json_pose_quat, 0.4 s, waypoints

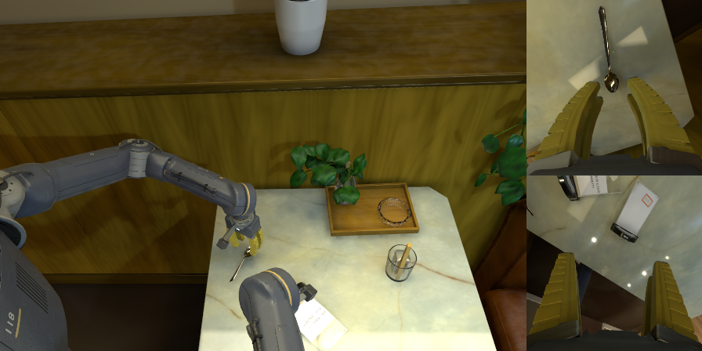R 507 -146 268, 0 0 -100, 21 -98 0, 110. L 554 252 42, 1 0 -100, -65 76 -1, 43. Camera 434 -452 1179, 18 63 -75, 94 -34 -6
{"right": {"position": [0.507, -0.146, 0.268], "rotation": [0.000, -0.994, -0.105, 0.000], "gripper": 0.110}, "left": {"position": [0.554, 0.252, 0.042], "rotation": [0.002, -0.346, 0.938, -0.002], "gripper": 0.043}}

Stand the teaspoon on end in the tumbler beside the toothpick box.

{"left": {"position": [0.553, 0.249, 0.007], "rotation": [0.000, -0.349, 0.937, 0.000], "gripper": 0.042}}
